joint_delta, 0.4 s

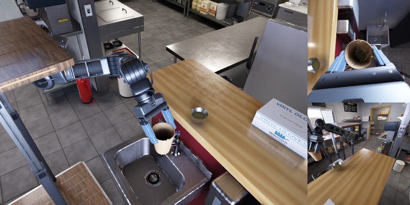R joints 40 101 66 76 105 86 -29, 473 -708 1366, 6 -59 -81, -100 -7 -3, 76. Torso joints 417. Camera 151 -1045 1915, 48 57 -67, 77 -64 0

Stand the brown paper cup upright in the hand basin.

R475398545595580439439499 T501
